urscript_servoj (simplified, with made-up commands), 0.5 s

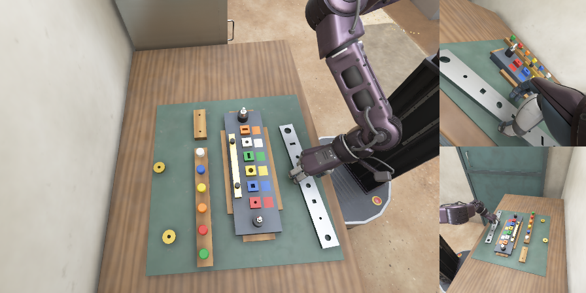R joints 89 8 -118 101 48 -79 121, 483 41 32, 0 0 -100, 97 -24 0, 50, tips 12 9 104, 20 71 106, 5 71 105, -8 34 56, -18 33 50. Torso joints 701. Base. Camera 755 139 599, -16 -43 -89, -91 41 -3
servoj([1.5526, 0.1391, -2.0571, 1.7705, 0.8314, -1.3828, 2.1167])
rq_move(98)
set_thumb([0.012, 0.009, 0.104])
set_index([0.020, 0.071, 0.106])
set_middle([0.005, 0.071, 0.105])
set_ring([-0.008, 0.034, 0.056])
set_little([-0.018, 0.033, 0.050])
set_torso([0.701])
set_base([0.000, 0.000, 0.0000])

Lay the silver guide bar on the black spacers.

servoj([1.5460, 0.1164, -2.1121, 1.7415, 0.8214, -1.3366, 2.1453])
rq_move(96)
set_thumb([0.012, 0.008, 0.104])
set_index([0.020, 0.070, 0.106])
set_ring([-0.008, 0.034, 0.055])
set_little([-0.017, 0.033, 0.049])
set_base([0.000, 0.000, -0.0002])
